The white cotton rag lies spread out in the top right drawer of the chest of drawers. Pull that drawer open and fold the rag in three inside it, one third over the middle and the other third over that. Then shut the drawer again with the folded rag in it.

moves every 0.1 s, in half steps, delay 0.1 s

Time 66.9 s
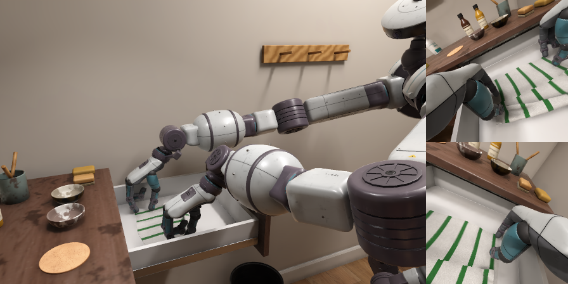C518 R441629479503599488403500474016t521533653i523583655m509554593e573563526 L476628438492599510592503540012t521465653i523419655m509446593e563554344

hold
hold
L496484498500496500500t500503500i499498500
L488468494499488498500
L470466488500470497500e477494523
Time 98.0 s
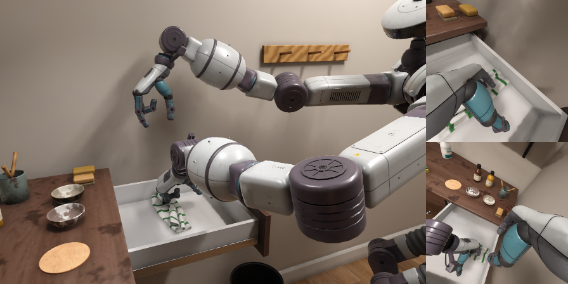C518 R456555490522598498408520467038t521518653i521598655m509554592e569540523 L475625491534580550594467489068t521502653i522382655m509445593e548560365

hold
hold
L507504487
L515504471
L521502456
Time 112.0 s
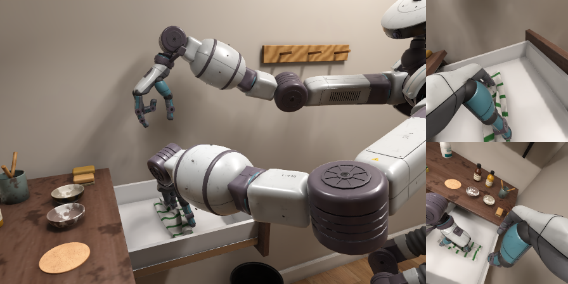C518 R456555490522598499408520467038t521518653i521598655m509554592e569539523 L476627466523597509554495416084t521514652i522375654m509445593e554560356

L508502504
L503500500501496502500
hold
hold
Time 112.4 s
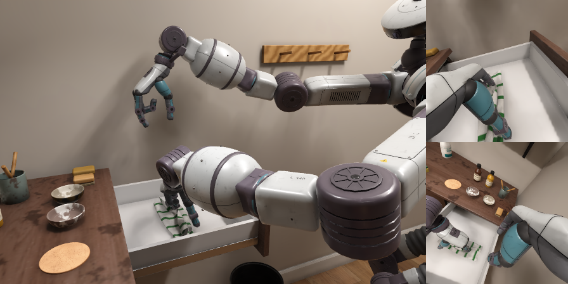C518 R456555490522598499408520467038t521518653i521598655m509554592e569539523 L477627466522597511558496419084t521514652i522375654m509445593e555559354

hold
hold
hold
L500500503
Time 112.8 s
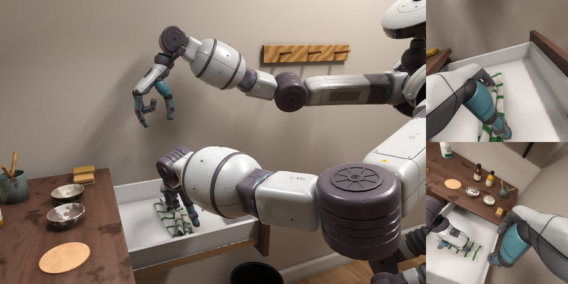C518 R456555490522598499408520467038t521518653i521598655m509554592e569539523 L477627466522597511558496419084t521514652i522375654m509445593e555559354

hold
hold
L500500500
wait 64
L497494500495504496500t500492501i499504500
L494490502487508493500t500489501i499507500
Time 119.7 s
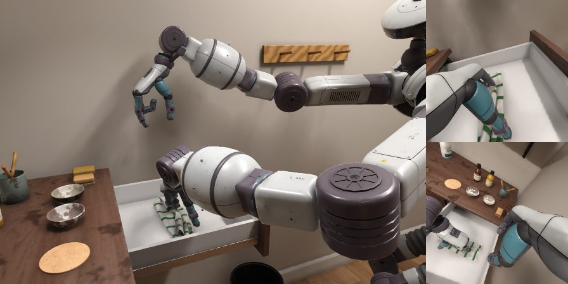C518 R456555490522598499408520467038t521518653i521598655m509554592e569539523 L477627466522597511558496419083t521514652i522375654m509445593e555559355

L488488504481512492500t500487501i500509500
L484490505481518492500t500489500i500508499
L484490505481524492500t500489500i500508499
L482490506481528492500t500489500i500509500
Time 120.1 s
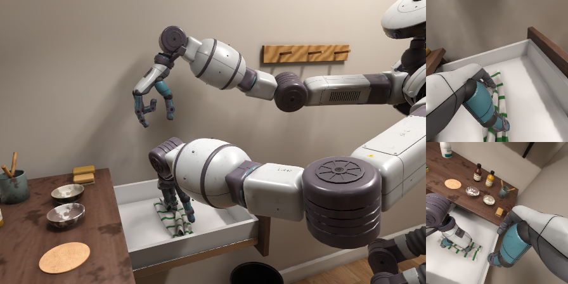C518 R456555490522598499408520467038t521518653i521598655m509554592e569539523 L475625466527596497549484414062t522498653i521387655m509445593e548559364

L482494506485530497500t500489500i500510500
L484498505490530500500t500488500i500510500e471494548
L485500504494532502500t500489500i500511500e480492536
L485498504497532502500t500490500i500511500
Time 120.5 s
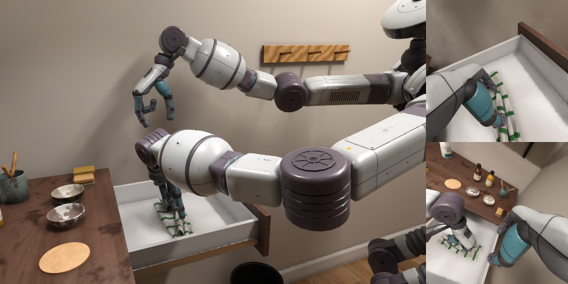C518 R456555490522598499408520467038t521518653i521598655m509554592e569539523 L472624467527595483530475408042t522485653i521399655m509445593e542557373

L486500505497530502500t500491500i501511500
L488500507497530502500t500491500i501511500
L488500507497530502500t500491500i501511500
L488500507498530501500t500491500i501511500
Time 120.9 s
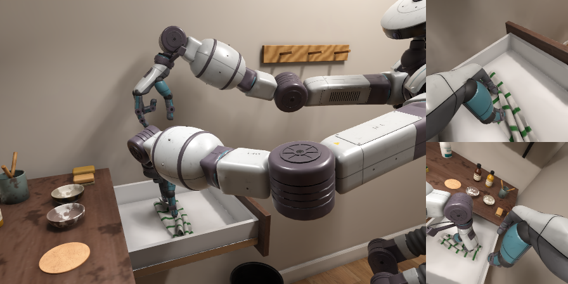C518 R456555490522598499408520467038t521518653i521598655m509554592e569540523 L469624467522595477513474404027t522475653i522411655m509445593e540558379

L492502506501524502500t500491500i501505500
L495504506503516500500t500499500i500501500
L496504505503512500500t500498499i501505499m500501499
L496502505504512499500t500501500i500501500m500501500
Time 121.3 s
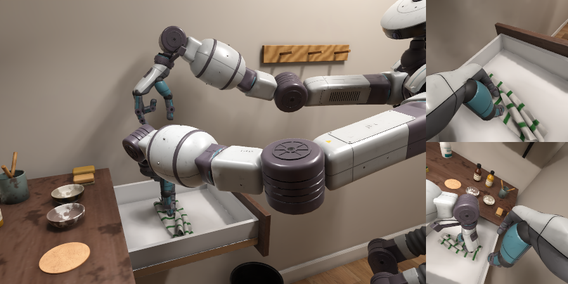C518 R456555490522598499408520467038t521518653i521598655m509554592e569540523 L467624469517595474496474403014t521466653i523420655m509445593e538559385

L496502505506512501500t500496500i500502500
L495504504506510501500
L496504505506510501500t500499500
L498504504506508498500t500495499i501506499m500500498
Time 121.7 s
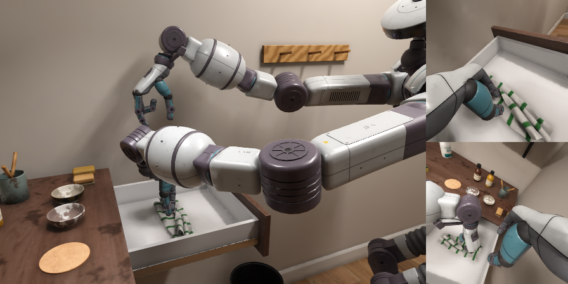C518 R456555490522598499408520467038t521518653i521598655m509554592e569540523 L466625470514596476488478403009t522463653i523422655m509446593e537560387

L499502506504508499500t500499500i500500501m500499500
L499504506504508499500i500501500
L498502507504508499500t500500501i500497501
L499502506504508499500
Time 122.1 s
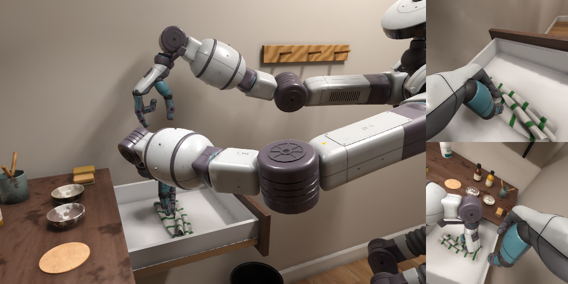C518 R456555490522598499408520467038t521518653i521598655m509554592e569540523 L466626471514597479483481403007t522462653i524424655m509445593e537561389

L499500506504508499500i500498500
L498502504504508499500
L498502504504508499500
L499504506504508499500e496498511
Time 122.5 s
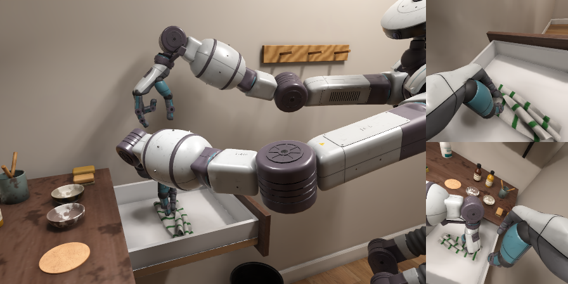C518 R456555490522598499408520467038t521518653i521598655m509554592e569540523 L465626472513597481477485404008t522462654i524422655m509445593e536562391

L501502507504506499500
L499502506504502499500
L501502504504500499500
L501502504504500499500
